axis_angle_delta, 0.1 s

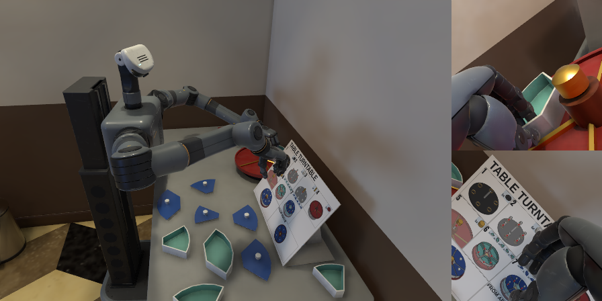R 556 -216 265, 5 3 -100, 92 40 6, 31, tips 17 23 124, 26 70 125, 6 69 125, -13 40 66. L 664 258 82, 31 -30 -90, -67 60 -43, 4, tips 17 -36 123, 24 -56 125, 6 -56 124, -14 -43 56. Base. Camera 349 -1037 841, 5 86 -51, 100 -4 2

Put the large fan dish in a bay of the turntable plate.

right position: 1.4 -5.2 -0.1; rotation: 0.32 -0.92 0.21 2.3; gripper: 2.8; thumb: 0.0 0.2 0.0; index: 0.0 -0.3 -0.1; middle: 0.0 -0.3 0.0; ring: 0.0 0.1 -0.1
left position: -0.1 0.1 1.8; rotation: -0.11 -0.07 0.99 0.5; gripper: 1.7; thumb: 0.0 0.9 0.1; index: 0.1 -1.0 0.0; middle: 0.0 -0.8 0.1; ring: 0.0 0.1 0.4
base: 0.0 0.0 0.0
